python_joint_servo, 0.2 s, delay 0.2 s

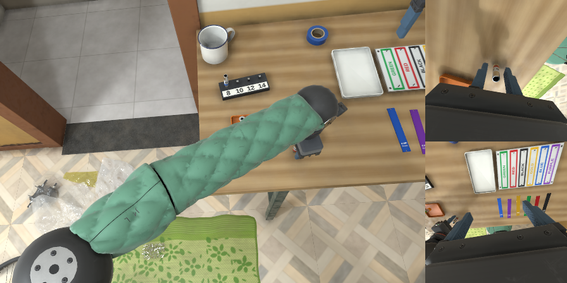R joints 102 34 -89 86 -81 98 -127, 868 -141 251, 0 0 -100, 0 -100 0, 110. L joints 102 40 -110 108 94 -75 -22, 742 140 26, 0 0 -100, -100 -4 0, 36. Torso joints 593. Camera 473 343 779, 40 1 -92, -17 -98 -8
right.servo_j([1.779, 0.594, -1.550, 1.508, -1.414, 1.714, -2.215])
right.gripper.move(0.110)
left.servo_j([1.773, 0.702, -1.925, 1.892, 1.636, -1.311, -0.379])
left.gripper.move(0.036)
torso.move(0.593)

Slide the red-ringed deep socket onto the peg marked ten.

right.servo_j([1.780, 0.596, -1.550, 1.509, -1.414, 1.714, -2.215])
left.servo_j([1.768, 0.699, -1.935, 1.889, 1.631, -1.299, -0.380])
